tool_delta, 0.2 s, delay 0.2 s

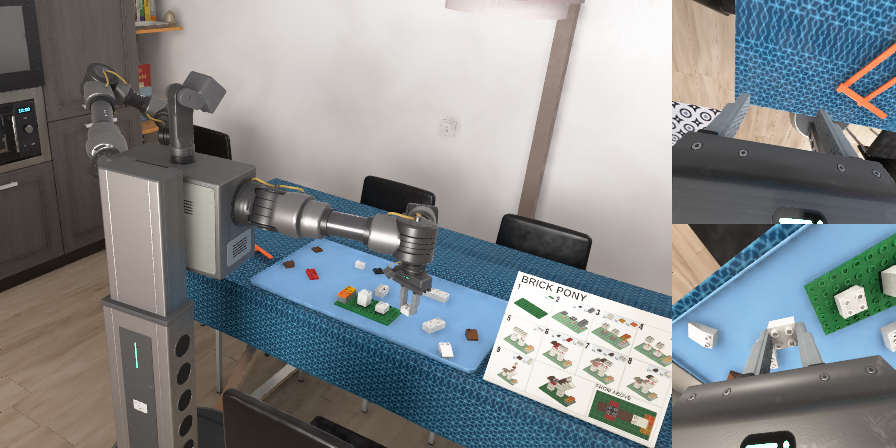R 276 947 1541, 1 100 0, -65 1 76, 30. L -527 838 2053, 0 100 0, 83 0 -55, 85. Base. Camera 1025, 3 41 91, 100 -7 0

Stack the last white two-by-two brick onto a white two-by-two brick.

R501536500500501488490 L500500500 B500500500
